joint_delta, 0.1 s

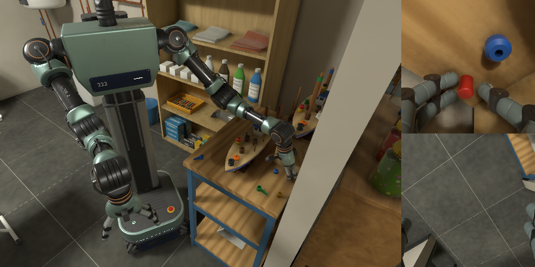R joints 46 -18 63 -13 -110 -82, 615 -88 149, 0 0 -100, 0 100 0, 126, tips 0 -75 146, 12 74 147, -12 74 147. L joints 24 34 64 17 -78 -34, 543 580 21, 15 29 -95, -93 36 -4, 22, tips 0 20 145, 12 -19 146, -12 -20 146. Torso joints 726. Base. Camera 1030 -42 785, -73 30 -62, 39 92 0

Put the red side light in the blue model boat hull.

Ri500500500m500500500 L500500499500501500499t500498500i500502501m500503500 B500500500
